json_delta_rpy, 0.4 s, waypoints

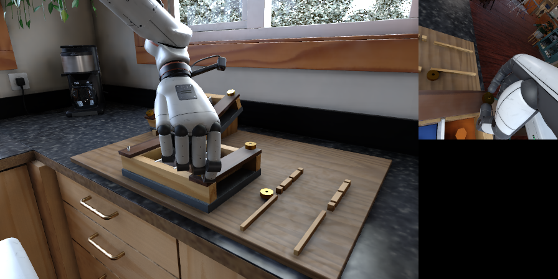R 476 -12 86, 0 1 -100, -44 -90 -1, 15, tips 25 41 154, 24 92 157, 9 62 105, -14 57 94, -30 55 85. Base. Camera 147 -382 334, 65 68 -33, 71 -70 -3

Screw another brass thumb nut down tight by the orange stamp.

{"arm": {"position": {"x": -0.4, "y": -2.7, "z": 1.1}, "rotation": {"roll": -0.3, "pitch": -0.1, "yaw": 45.1}, "thumb": {"thumb_x": -0.1, "thumb_y": 0.1, "thumb_z": 0.0}, "index": {"index_x": 0.2, "index_y": 0.1, "index_z": -0.9}, "middle": {"middle_x": 0.0, "middle_y": 0.9, "middle_z": -0.3}, "ring": {"ring_x": -0.1, "ring_y": 0.1, "ring_z": -0.8}, "little": {"little_x": 0.5, "little_y": -0.2, "little_z": 0.0}}, "base": {"forward": 0.2, "left": 0.0, "turn_left": 0.0}}
